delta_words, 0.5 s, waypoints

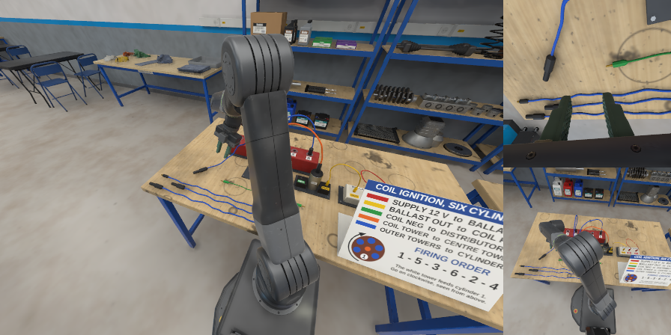R -136 495 605, -36 93 -9, 80 26 -54, 35. Base. Head 22 44. Camera 658, 0 70 72, 100 0 0

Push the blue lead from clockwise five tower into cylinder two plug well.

R left 75 down 74 away 74 tipnear 27 cw 19 tipleft 7 B500500500
